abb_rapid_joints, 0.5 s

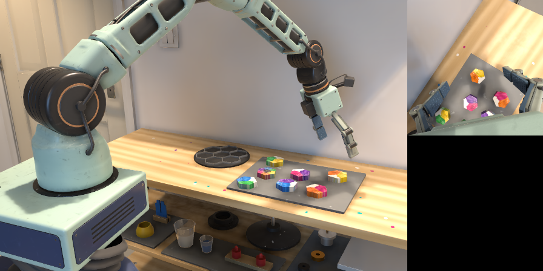R joints 24 53 -9 75 -2 31 24, 631 -373 105, 25 -29 -92, -76 -65 0, 138. Torso joints 406. Camera -521 -522 531, 85 41 -32, 42 -91 -5
MoveAbsJ [23.5,53.3,-8.7,74.6,-2.2,31.5,23.7], vmax, fine, tool0;
g_MoveTo 138.0;
Set_torso [405.6];

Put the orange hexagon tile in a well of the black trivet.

MoveAbsJ [23.3,58.0,-9.2,74.1,-1.9,27.5,24.7], vmax, fine, tool0;
g_MoveTo 77.5;
